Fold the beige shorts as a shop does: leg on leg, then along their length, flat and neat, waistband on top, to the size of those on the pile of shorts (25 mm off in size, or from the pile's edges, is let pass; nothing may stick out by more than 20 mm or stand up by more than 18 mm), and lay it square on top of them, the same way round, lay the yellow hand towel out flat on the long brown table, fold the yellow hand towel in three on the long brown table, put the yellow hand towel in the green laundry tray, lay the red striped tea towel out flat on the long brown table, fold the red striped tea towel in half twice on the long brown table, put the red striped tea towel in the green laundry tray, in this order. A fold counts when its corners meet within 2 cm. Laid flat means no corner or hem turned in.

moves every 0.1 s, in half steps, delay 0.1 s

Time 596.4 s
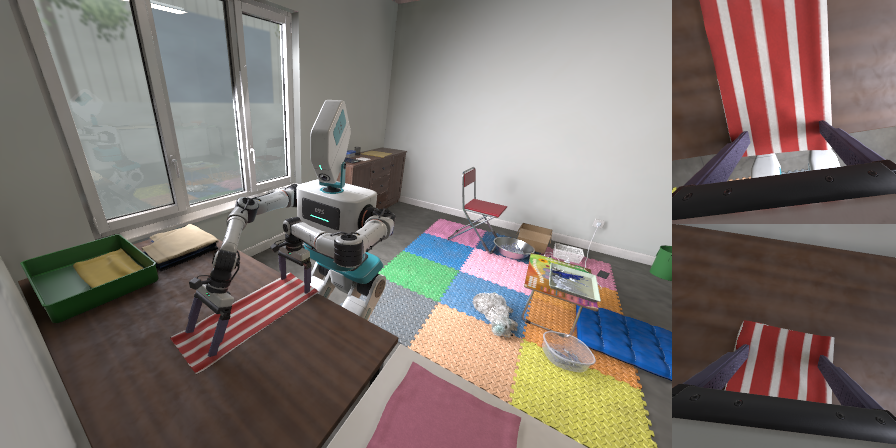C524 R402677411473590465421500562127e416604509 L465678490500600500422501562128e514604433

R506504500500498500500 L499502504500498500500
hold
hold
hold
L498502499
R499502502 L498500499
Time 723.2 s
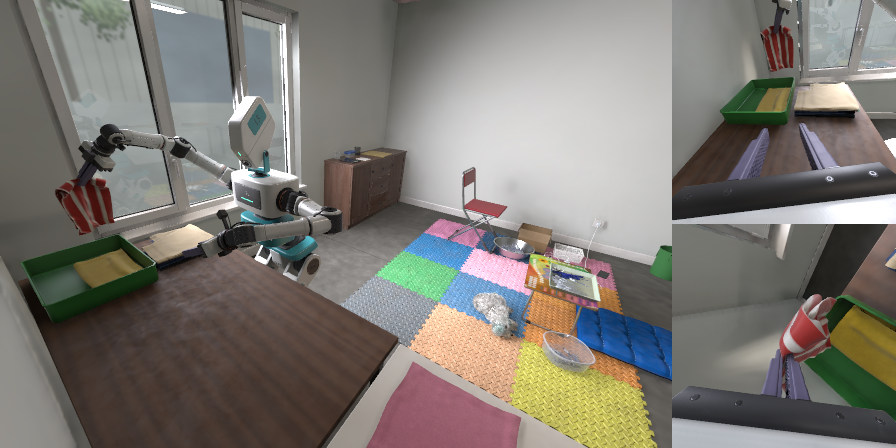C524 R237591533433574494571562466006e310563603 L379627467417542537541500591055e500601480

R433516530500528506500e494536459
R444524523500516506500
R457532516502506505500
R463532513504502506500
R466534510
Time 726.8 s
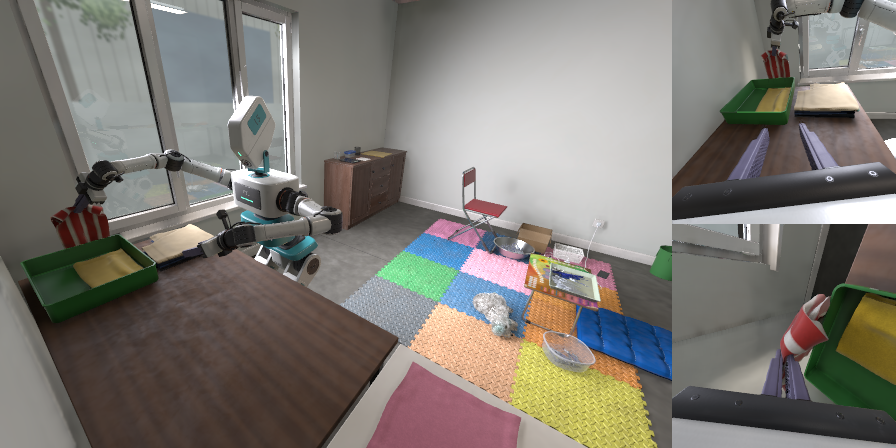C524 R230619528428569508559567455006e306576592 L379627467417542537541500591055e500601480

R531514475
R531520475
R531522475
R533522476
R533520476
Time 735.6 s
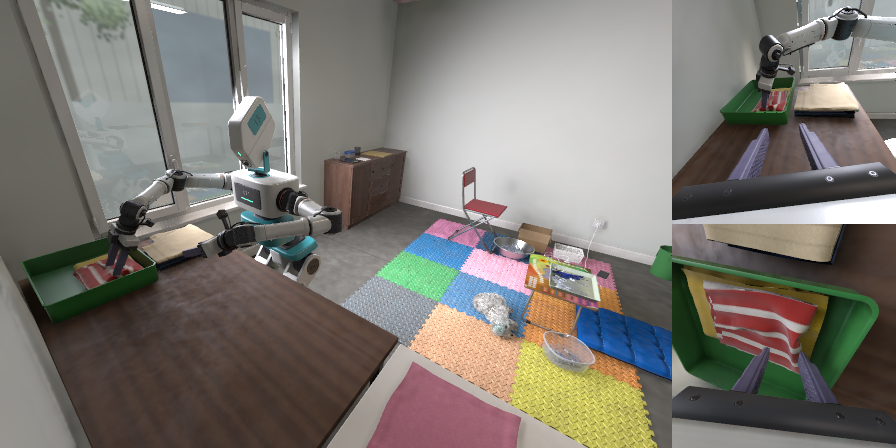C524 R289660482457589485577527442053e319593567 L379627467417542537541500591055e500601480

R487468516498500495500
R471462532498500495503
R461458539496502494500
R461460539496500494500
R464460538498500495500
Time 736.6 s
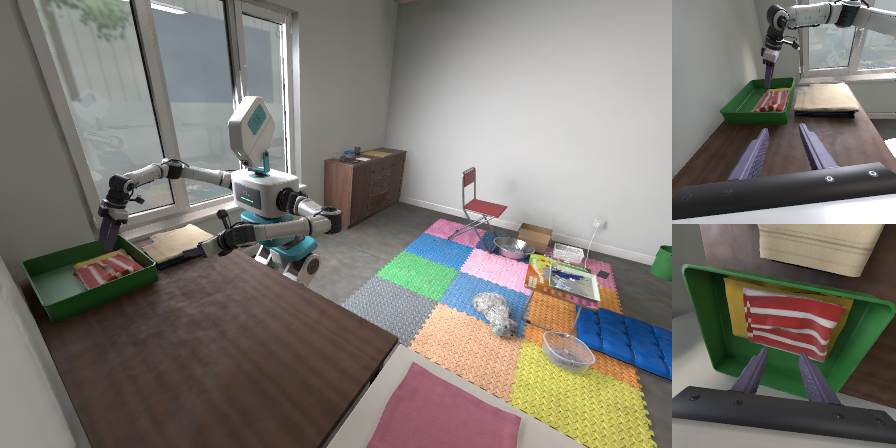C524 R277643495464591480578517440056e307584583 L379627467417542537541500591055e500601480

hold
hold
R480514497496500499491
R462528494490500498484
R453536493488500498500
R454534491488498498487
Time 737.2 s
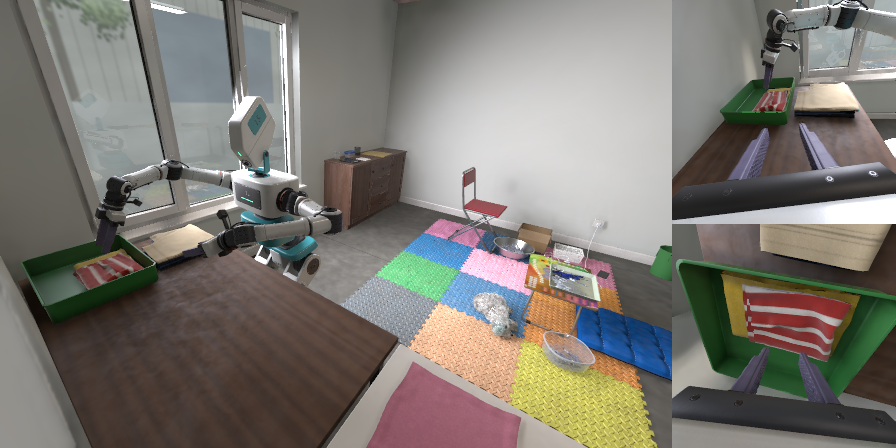C524 R273646494465591477578515439045e306587584 L379627467417542537541500591055e500601480

R454532491487498499500
R455532493489500500492
R456532492490500498500
R456532492487498499497
R465532495489500500500
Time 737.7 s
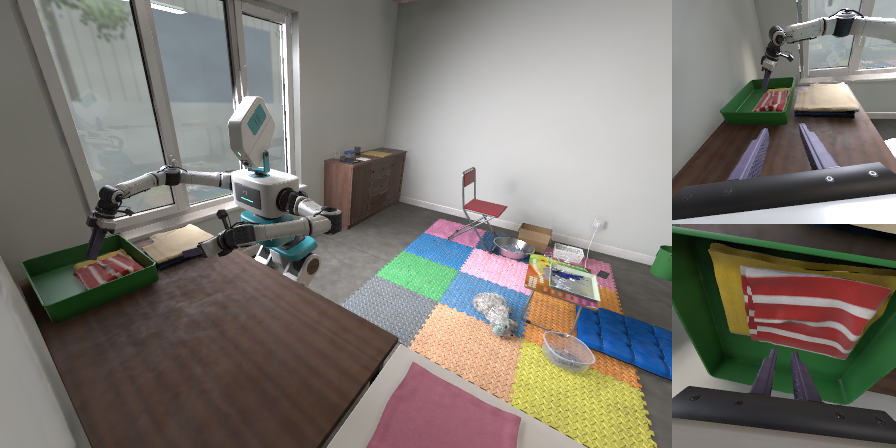C524 R259656491467588466579506439021e301596587 L379627467417542537541500591055e500601480

R475528497492500499496
R480526497494500500500
R477528498494500500496
R477526498494500500500
R482524497494500500500
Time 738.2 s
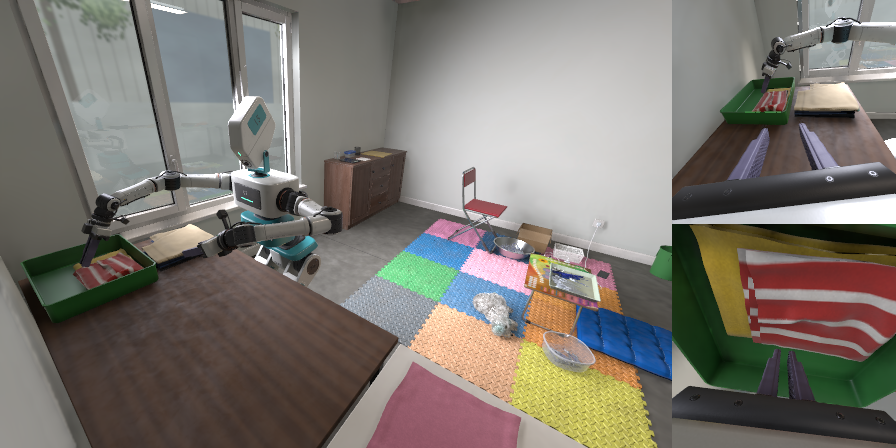C524 R252663491467586461579502439013e300601588 L379627467417542537541500591055e500601480

R488516498
R496506500
hold
hold
R500516500
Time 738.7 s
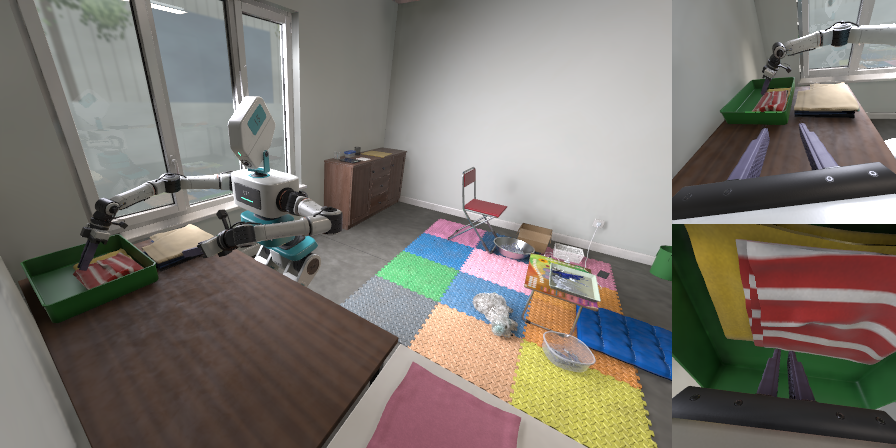C524 R250667490468585458579500439013e300603588 L379627467417542537541500591055e500601480

R502530501
R500528500
R497514501
R495506502
R490504503
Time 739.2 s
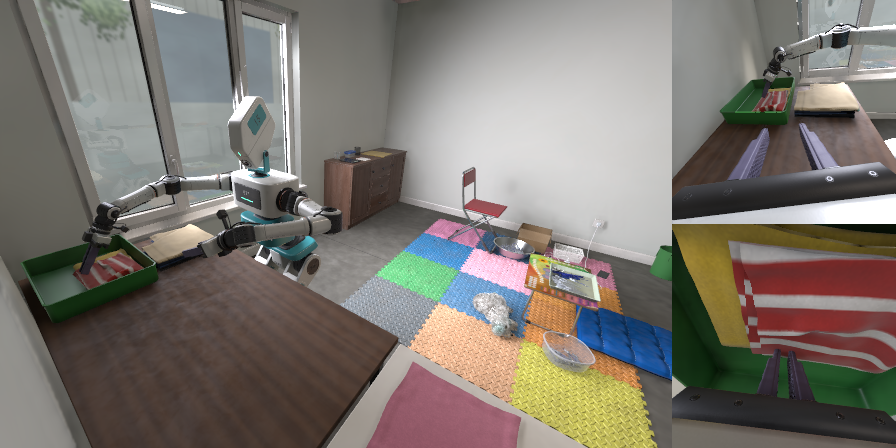C524 R250672491468585458579500439013e300606588 L379627467417542537541500591055e500601480

hold
hold
R499500502
hold
R497500501
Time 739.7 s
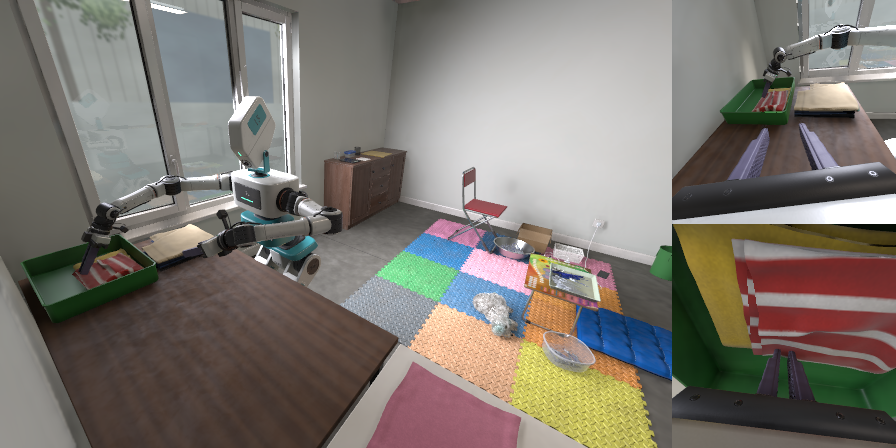C524 R248672491468585458579500439013e300606588 L379627467417542537541500591055e500601480

R493502502
R488502504
hold
R497500501
hold
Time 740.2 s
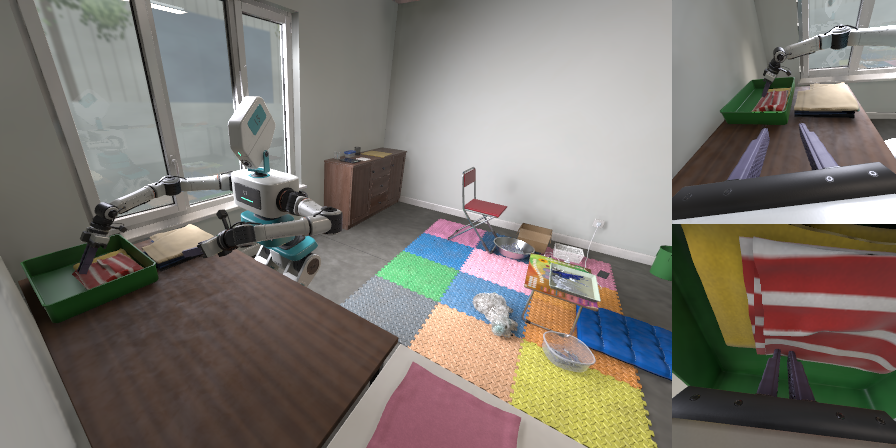C524 R247672492468585458579500439013e300607588 L379627467417542537541500591055e500601480

hold
hold
hold
R497500501
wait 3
R498504499
R497504501
R493502502
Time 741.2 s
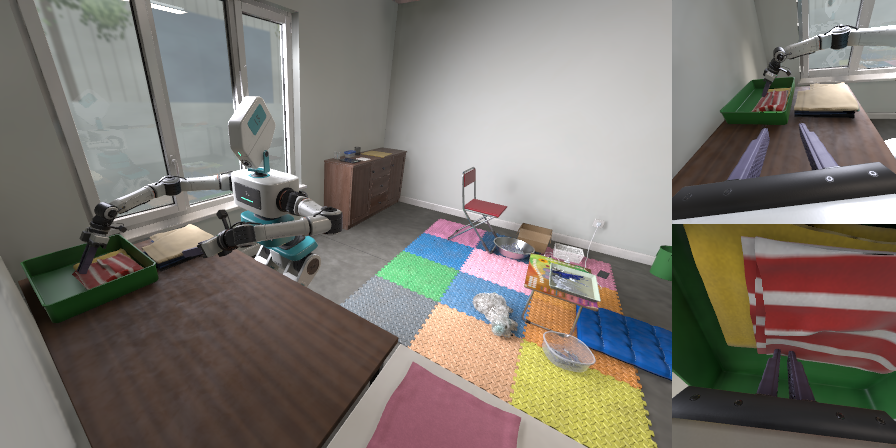C524 R246672492468585458579500439013e300607588 L379627467417542537541500591055e500601480

R488502504
hold
hold
R498500499
hold
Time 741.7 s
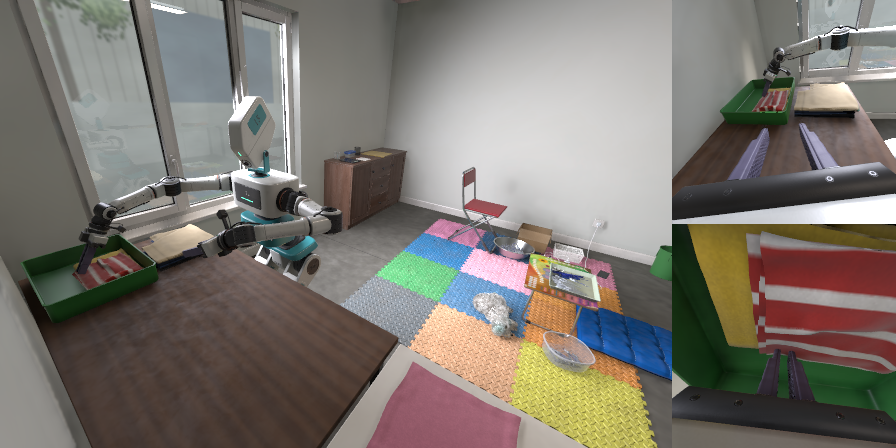C524 R245673492468585458579500439013e300607587 L379627467417542537541500591055e500601480

hold
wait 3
R493500502
R487500501
R491502501
hold
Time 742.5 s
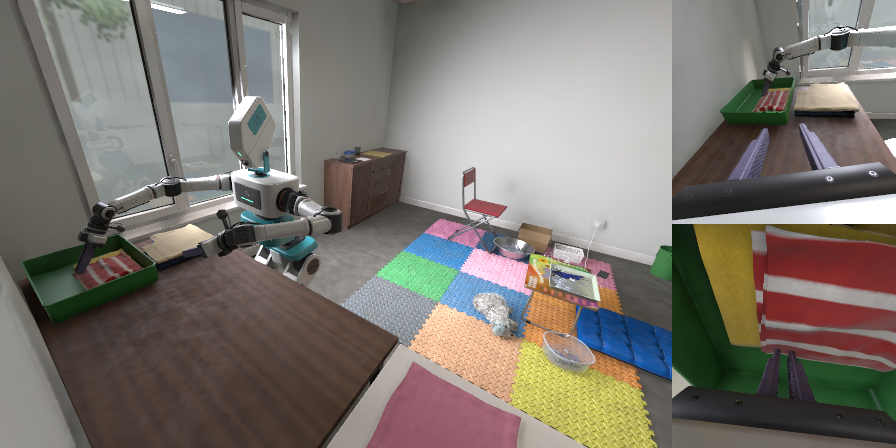C524 R243672492468585458579500439013e300608587 L379627467417542537541500591055e500601480

hold
hold
R498488499
R500476500500500500518
R510466506
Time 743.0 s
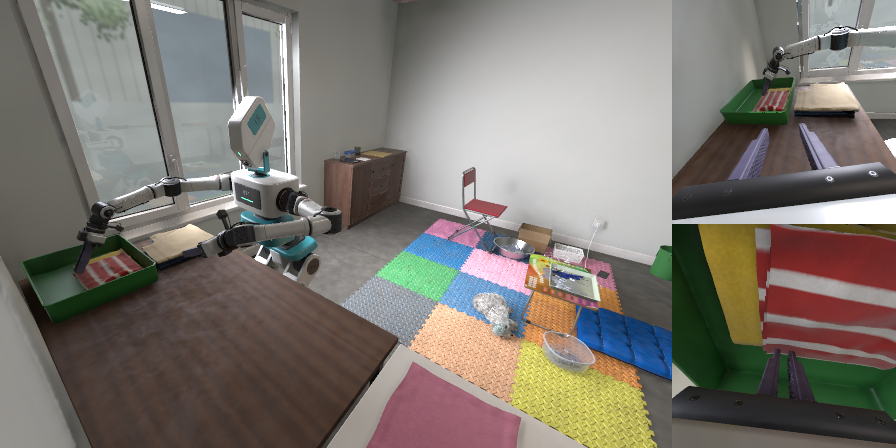C524 R243670492468585458579500439013e300607587 L379627467417542537541500591055e500601480

R521464512500500500536e487466527
R527462515
R525466512
R516480508
hold
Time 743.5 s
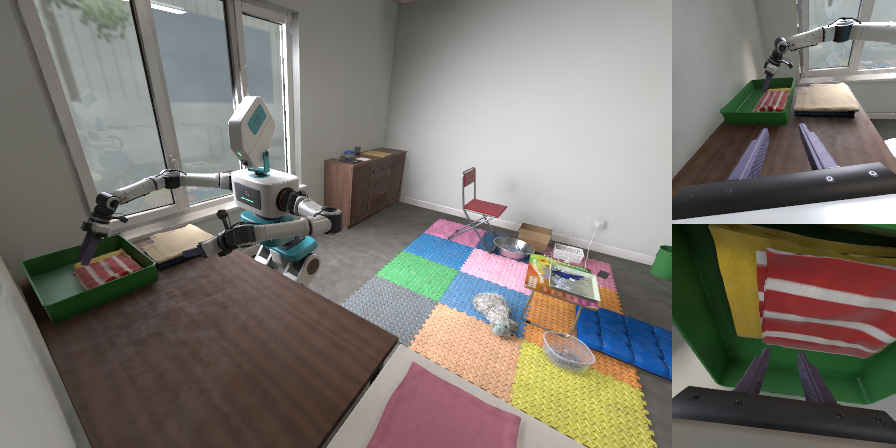C524 R248661495467585458579500439049e298599594 L379627467417542537541500591055e500601480

hold
hold
R480510507503500503478
R459520516507500509460
R453524522508500512460
R455522521508500512460
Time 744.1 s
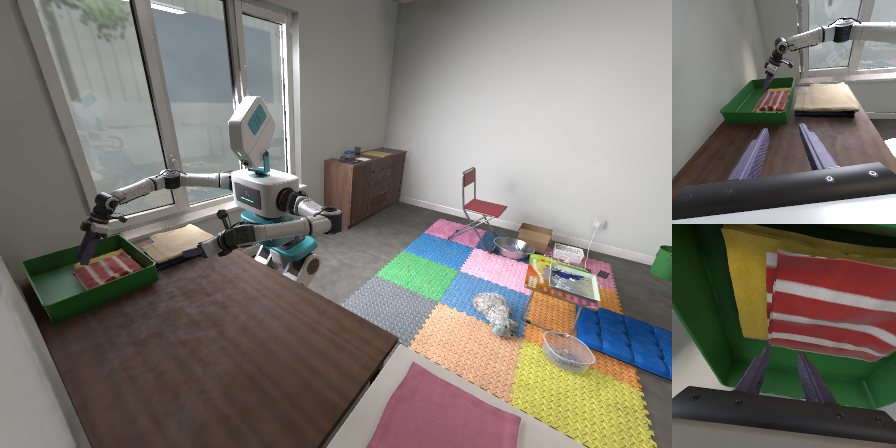C524 R244663497465585460579504439049e298601593 L379627467417542537541500591055e500601480

R461526517507500509460
R472530511506500507474
R487520506
R497506501501500503500
R500500500
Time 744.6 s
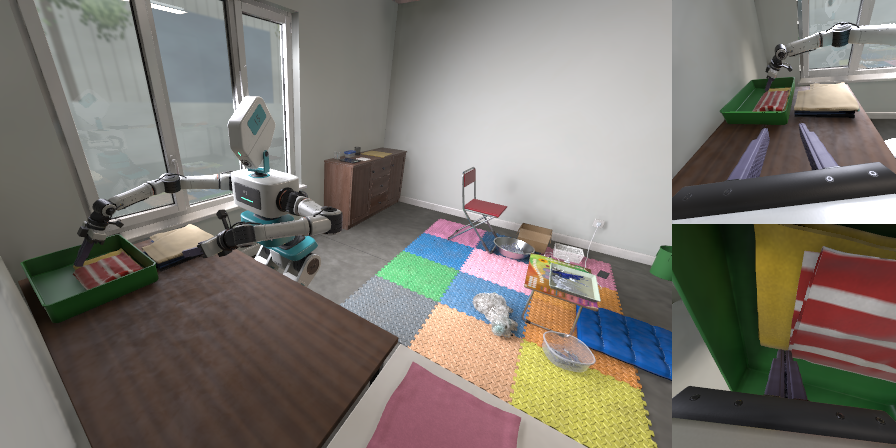C524 R236670501459584465578513440000e298604591 L379627467417542537541500591055e500601480

hold
hold
hold
R500510500
R500518500
R501516498
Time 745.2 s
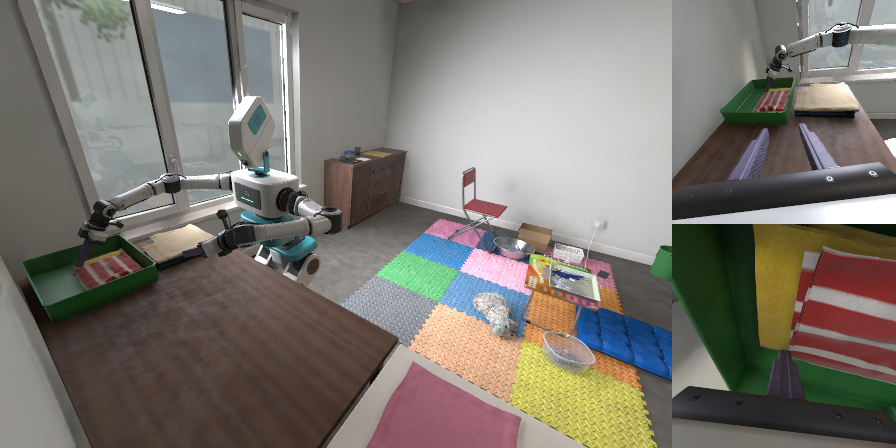C524 R236671501458584466578514440000e298605590 L379627467417542537541500591055e500601480

R500506496
R497502492
R495502490
hold
hold
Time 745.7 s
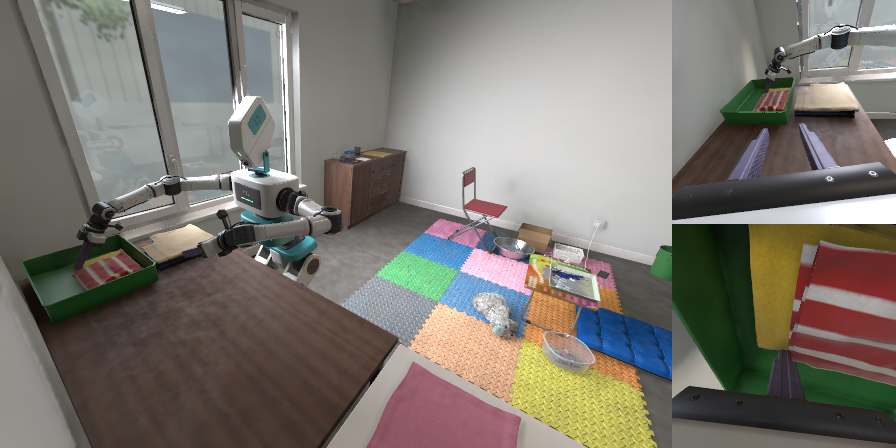C524 R235673500458584466578514440000e300606588 L379627467417542537541500591055e500601480

R500502500
hold
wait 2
R500488500
R500474500498500499530
R501470503494500493500
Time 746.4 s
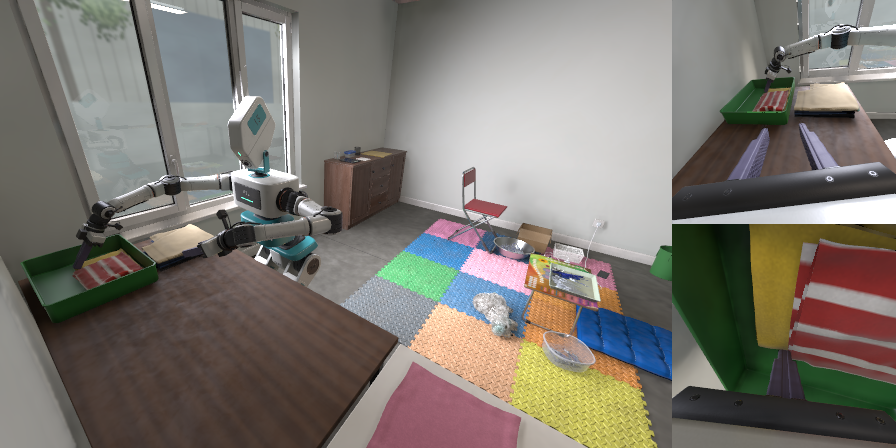C524 R235671499458584465578514440000e300606588 L379627467417542537541500591055e500601480

R504472506492500488540
R504474506491500486540
R505476504490500487540
R504484501493500491528
hold
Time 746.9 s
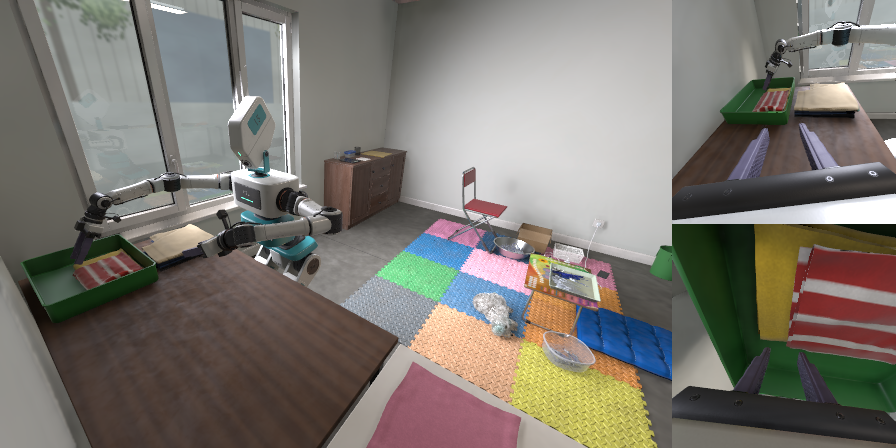C524 R236664501467585459579501439059e298604592 L379627467417542537541500591055e500601480

hold
hold
R511476504500500500507
R521452506500500500513
R524440505
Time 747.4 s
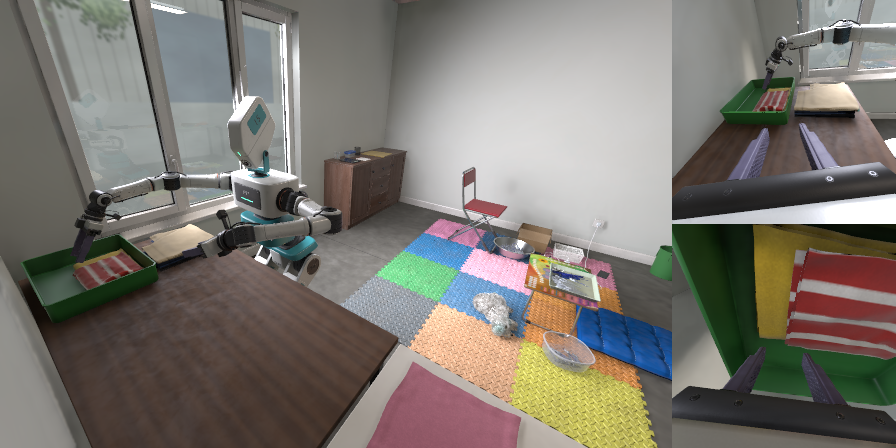C524 R238660501468585458579500439073e297602594 L379627467417542537541500591055e500601480

R524444505500500500507
R526446504
R528446506500500500504
R543452510
R561460513500500500504
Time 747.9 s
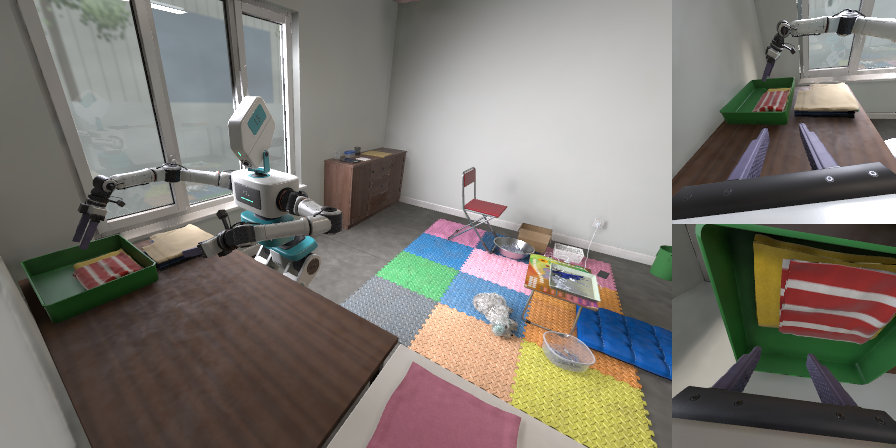C524 R245645503467585458579500439084e296594599 L379627467417542537541500591055e500601480

R569464516e498468533
R567466515501500498504e502466529
R569466516
R569466516501500498504
R569464516
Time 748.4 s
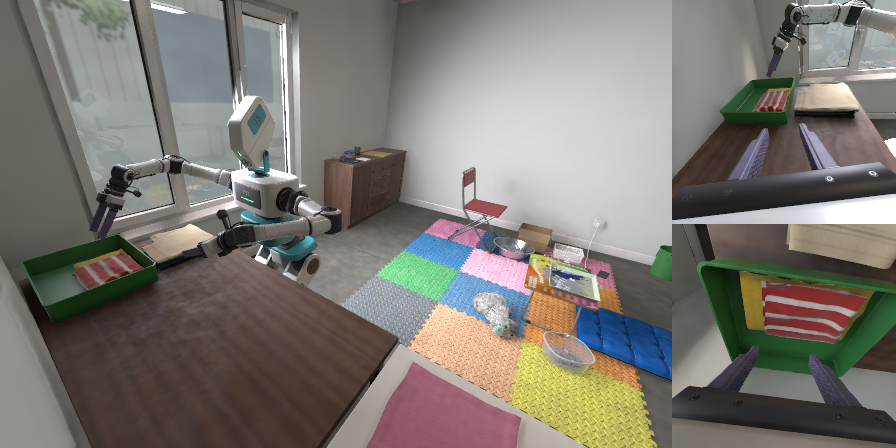C524 R264635507467584458579500439096e296585609 L379627467417542537541500591055e500600480

R569464516503498499504
R570464514
R570466514
R572478513
R574488514501500498503
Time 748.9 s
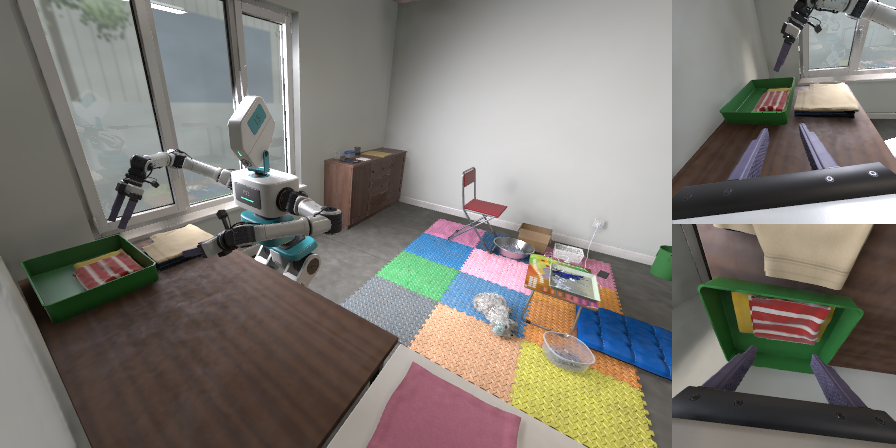C524 R285625511467585458579500439100e298578614 L379627467417542537541500591055e500601480

R575492512
R575494512e513476499
R577494512500500500500
R577492512500500500504
R577492512
